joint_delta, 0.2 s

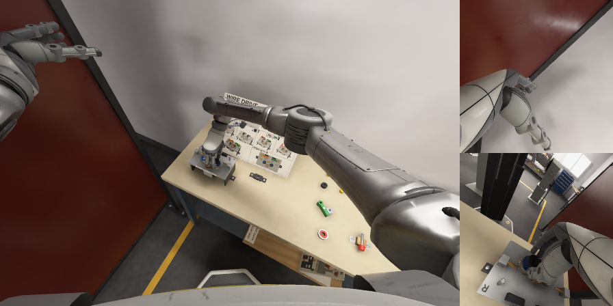R joints 69 13 -73 53 110 -82 -100, 611 35 129, 0 1 -100, -83 56 0, 29, tips 15 28 134, 26 73 135, 6 74 136, -11 43 71. L joints 24 73 12 144 -147 77 -41, 552 294 634, 83 -55 -10, -56 -82 -7, 104, tips 9 10 133, 25 -112 135, 6 -113 135, -11 -113 131. Torso joints 889. Base. Camera 132 2 781, 62 -4 -79, -5 -100 0

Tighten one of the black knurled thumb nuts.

R503494500490500492499499t500500500i500500500r500500500 L502500498500500501500500 B500500500
